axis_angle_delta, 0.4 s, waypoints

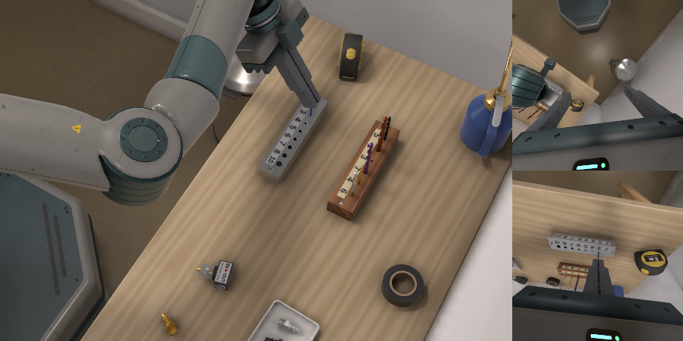R 750 -191 934, 35 -36 -86, 71 70 0, 1. L 708 47 1134, 0 0 -100, 0 100 0, 128. Camera 491 -900 2021, 11 48 -87, 97 -26 -2

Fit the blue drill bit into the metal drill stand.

right position: -0.1 0.0 -0.4; rotation: 0.77 0.43 0.47 0.1; gripper: 0.0
left position: 0.0 0.0 0.0; rotation: -0.41 -0.90 0.13 0.1
